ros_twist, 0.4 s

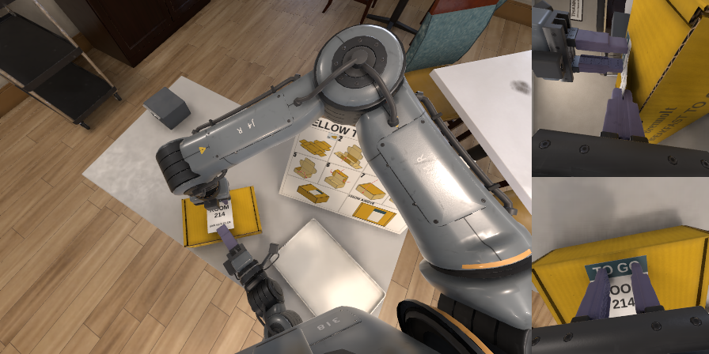R 407 62 890, 0 0 -100, -16 -99 0, 30. L 316 74 891, 95 30 -12, -14 2 -99, 0. Base. Head -20 69. Camera 213 -20 1486, 34 -13 -93, -35 -94 0

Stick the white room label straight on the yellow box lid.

right_twist: {linear: {x: 0.000, y: 0.000, z: 0.000}, angular: {x: 0.00, y: 0.00, z: 0.00}}
right_gripper: {position: 0.030}
left_twist: {linear: {x: 0.000, y: 0.001, z: 0.002}, angular: {x: 0.00, y: 0.00, z: 0.00}}
left_gripper: {position: 0.000}
cmd_vel: {linear: {x: 0.000, y: 0.000}, angular: {z: 0.000}}
head: {pan: 0.00, tilt: 0.00}
